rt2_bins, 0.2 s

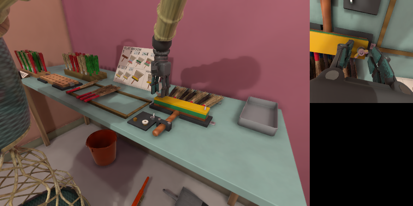R 675 -246 84, 0 0 -100, -6 100 0, 50. Base. Camera 175 -690 355, 65 62 -45, 70 -72 2

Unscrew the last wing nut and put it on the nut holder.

0 128 128 128 128 127 46 141 128 128 128
